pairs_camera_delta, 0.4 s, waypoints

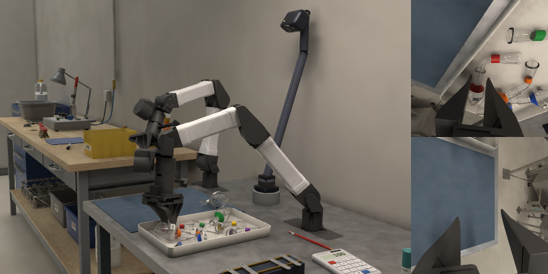R -183 74 1632, -19 86 -47, -60 -48 -64, 75. L -106 255 1378, -8 100 -1, 84 6 -53, 27. Camera 1331, 1 -99 -14

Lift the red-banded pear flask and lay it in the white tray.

R: position x=+0 y=+0 z=+0 rotation rx=+0.0 ry=+0.0 rz=-0.1 grip=-1 | L: position x=-6 y=-57 z=-8 rotation rx=-0.1 ry=-2.3 rz=+2.8 grip=+44
